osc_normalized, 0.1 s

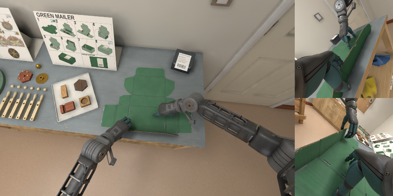R 424 -95 832, 6 1 -100, -1 100 1, 68, tips 14 -14 122, 17 106 124, 5 33 83, -9 30 78. L 337 118 854, 19 -2 -98, -75 64 -16, 52, tips 15 -13 124, 21 -80 125, 4 -80 125, -12 -81 122. Base. Head 0 69. Camera 217 0 1617, 36 0 -93, 0 -100 0

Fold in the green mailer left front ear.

[0.000, 0.000, 0.000, 0.000, 0.000, 0.000, -0.11, 0.000, 0.000, 0.000, 0.000, 0.000, 0.000, 0.000, 0.000, 0.000, 0.000, 0.000, 0.000, 0.000, 0.000, 0.000, 0.000, 0.000, 0.000, -0.07, 0.000, 0.000, 0.000, 0.000, 0.000, 0.000, 0.000, 0.000, 0.000, 0.000, 0.000, 0.000, 0.000, 0.000, 0.000, 0.000, 0.000]
